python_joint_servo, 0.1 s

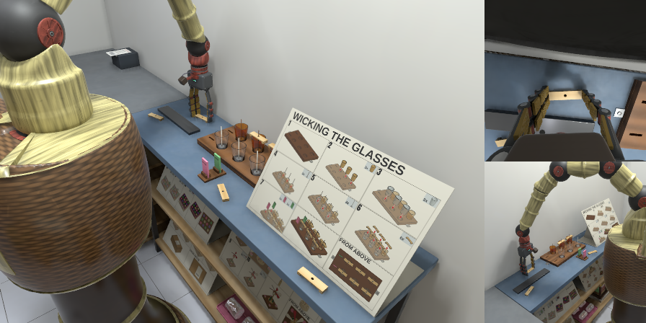R joints -14 47 35 67 0 31 20, 656 153 21, 0 0 -100, -10 -99 0, 72. Torso joints 363. Camera -273 -730 666, 66 49 -57, 60 -80 1
arm.servo_j([-0.239, 0.818, 0.616, 1.167, -0.005, 0.537, 0.345])
arm.gripper.move(0.072)
torso.move(0.363)

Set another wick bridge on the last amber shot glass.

arm.servo_j([-0.236, 0.809, 0.617, 1.174, -0.005, 0.539, 0.343])
arm.gripper.move(0.068)
